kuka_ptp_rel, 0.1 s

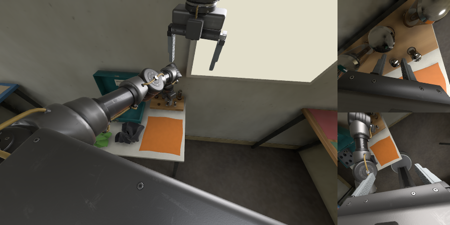R joints 152 -15 -130 85 -27 62 -154, 451 75 533, 0 0 -100, 0 -100 0, 110. L joints 73 -2 -132 16 -57 32 93, 662 226 49, 0 0 -100, -52 -85 0, 40. Torso joints 876. Base. Head 20 55. Camera 118 25 741, 54 20 -82, 34 -94 0

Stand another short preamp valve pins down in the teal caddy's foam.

L: PTP_REL {A1 0.07, A2 0.04, A3 0.08, A4 0.04, A5 -0.10, A6 -0.02, A7 -0.08}
L: GRIP(37.1)
